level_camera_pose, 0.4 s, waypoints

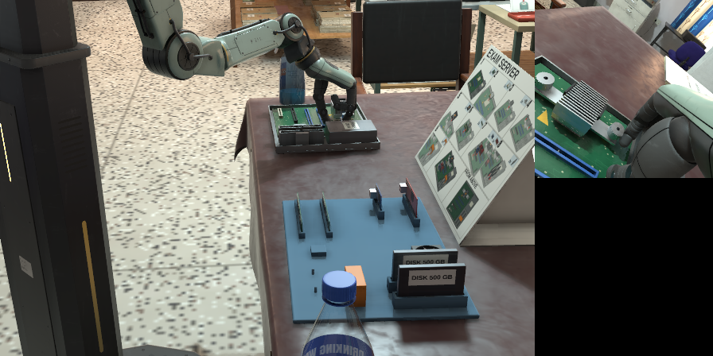R 161 581 1713, 2 100 0, 100 -2 5, 15, tips 19 33 149, 20 81 150, 8 52 90, -13 49 80. Base. Camera 1398, -1 40 92, 100 2 0
R540645678502600500600498505015t500500500i500500500m500500500r500500500 B500500500

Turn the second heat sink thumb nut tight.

R539645680502600500600498505014i500498500
